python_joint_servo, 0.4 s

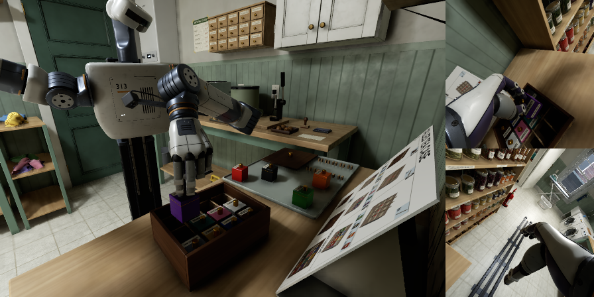R joints 146 65 -117 115 -97 114 -78, 445 -393 354, 0 0 -100, 42 -91 0, 96, tips 15 -12 123, 21 106 124, 4 106 125, -13 107 122, -28 104 102. L joints 71 16 -61 94 42 -90 50, 610 -8 167, 0 0 -100, -97 23 0, 5, tips 15 -36 124, 24 -56 125, 6 -56 125, -10 -41 59, -22 -40 54. Torso joints 661. Base. Camera 970 -127 376, -82 48 -32, 51 86 -1
right.servo_j([2.546, 1.127, -2.048, 2.012, -1.687, 1.993, -1.370])
right.gripper.move(0.096)
right.move_thumb(0.015, -0.012, 0.123)
right.move_index(0.021, 0.106, 0.124)
right.move_middle(0.004, 0.106, 0.125)
right.move_ring(-0.013, 0.107, 0.122)
right.move_little(-0.028, 0.104, 0.102)
left.servo_j([1.238, 0.283, -1.071, 1.633, 0.730, -1.565, 0.865])
left.gripper.move(0.005)
left.move_thumb(0.015, -0.036, 0.124)
left.move_index(0.024, -0.056, 0.125)
left.move_middle(0.006, -0.056, 0.125)
left.move_ring(-0.010, -0.041, 0.059)
left.move_little(-0.022, -0.040, 0.054)
torso.move(0.661)
base.move(0.000, 0.000, 0.000)

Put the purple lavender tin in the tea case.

right.servo_j([2.548, 1.126, -2.047, 2.011, -1.685, 1.993, -1.370])
left.servo_j([1.241, 0.246, -1.087, 1.595, 0.717, -1.553, 0.869])
left.gripper.move(0.000)
left.move_thumb(0.015, -0.040, 0.123)
left.move_index(0.023, -0.054, 0.124)
left.move_middle(0.006, -0.054, 0.124)
left.move_ring(-0.010, -0.042, 0.060)
left.move_little(-0.021, -0.040, 0.054)
